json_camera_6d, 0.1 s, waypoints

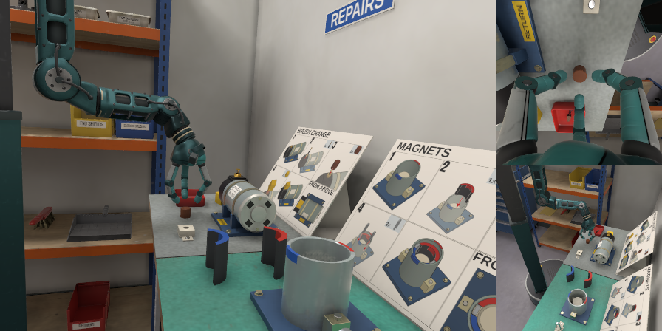R -172 86 943, -7 99 15, -98 -10 20, 46, tips 0 -31 153, 27 16 152, -27 16 152. Base. Camera 296, 7 -99 -15
{"arm": {"position": [-0.172, 0.086, 0.943], "rotation": [-0.209, 0.131, -0.969, -0.976, -0.096, 0.197], "gripper": 0.046, "thumb": [0.000, -0.031, 0.153], "index": [0.027, 0.016, 0.152], "middle": [-0.027, 0.016, 0.152]}, "base": [0.000, 0.000, 0.000]}

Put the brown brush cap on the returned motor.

{"arm": {"position": [-0.174, 0.111, 0.947], "rotation": [-0.213, 0.133, -0.968, -0.975, -0.098, 0.201], "gripper": 0.047, "thumb": [0.000, -0.032, 0.153], "index": [0.028, 0.016, 0.152], "middle": [-0.027, 0.016, 0.152]}, "base": [0.000, 0.000, -0.001]}
